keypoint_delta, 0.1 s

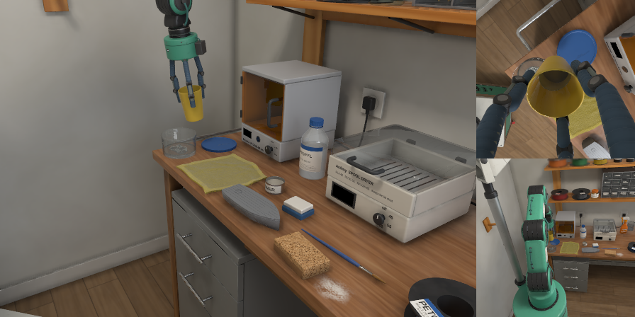R -145 353 1255, 12 99 10, 75 -15 64, 69. Camera 526, 0 41 91, 100 -1 0

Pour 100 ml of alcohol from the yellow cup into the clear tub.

R510502508479492483474514478
